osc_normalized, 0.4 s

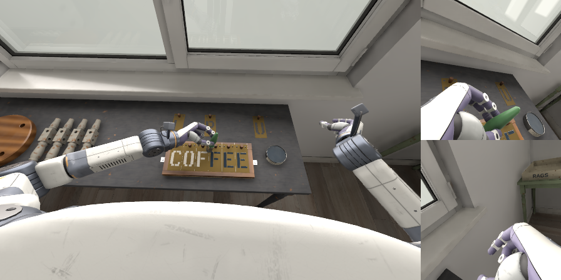R 498 -400 957, 74 20 -64, 26 -96 0, 21, tips 15 22 124, 15 72 125, 6 43 74, -10 40 66, -22 39 60. L 433 22 892, -15 -89 -43, -99 11 11, 14, tips 14 -32 124, 24 -60 126, 6 -62 125, -10 -43 56, -22 -42 51. Base. Head 4 60. Camera 116 5 1439, 50 3 -87, 7 -100 0

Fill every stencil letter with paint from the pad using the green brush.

[0.000, 0.000, 0.000, 0.000, 0.000, 0.000, 0.57, 0.000, 0.000, 0.000, 0.000, 0.000, 0.000, 0.000, 0.000, 0.000, 0.000, 0.000, 0.000, 0.000, 0.000, 0.000, -0.006, 0.082, -0.042, 0.000, 0.000, 0.000, 0.99, 0.000, 0.000, 0.000, 0.000, 0.000, 0.000, 0.000, 0.000, 0.000, 0.000, 0.000, 0.000, 0.000, 0.000, 0.000, 0.000, 0.000, 0.000, 0.000, 0.000]
